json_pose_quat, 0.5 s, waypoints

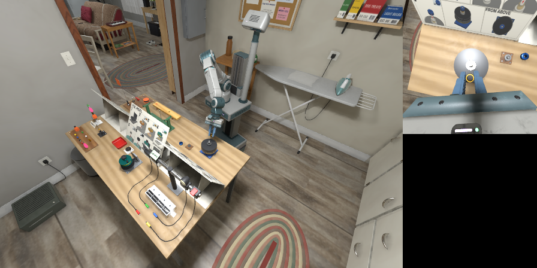R 517 375 975, 36 18 -91, 45 -89 0, 17. Base. Camera 1063 966 1811, -42 -55 -72, -79 62 -1
{"arm": {"position": [0.517, 0.375, 0.975], "rotation": [0.049, -0.951, -0.227, -0.202], "gripper": 0.017}, "base": [0.000, 0.000, 0.000]}

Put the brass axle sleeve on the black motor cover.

{"arm": {"position": [0.549, 0.387, 0.965], "rotation": [0.049, -0.952, -0.227, -0.202], "gripper": 0.000}}
